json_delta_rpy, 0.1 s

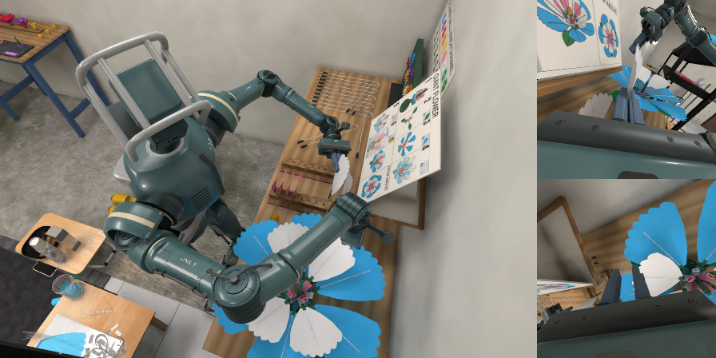R 572 -16 1096, 25 21 -95, -12 -96 -25, 20. L 484 250 1044, 32 -95 -4, -92 -32 22, 1. Base. Camera 453 -434 1877, -19 56 -81, 96 28 -3

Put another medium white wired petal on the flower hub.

{"right": {"position": {"x": -17.0, "y": 14.6, "z": 9.9}, "rotation": {"roll": -4.5, "pitch": -1.4, "yaw": 4.8}}, "left": {"position": {"x": 8.8, "y": -15.5, "z": 21.8}, "rotation": {"roll": -1.3, "pitch": 2.5, "yaw": 2.2}, "grip": 0.00}}
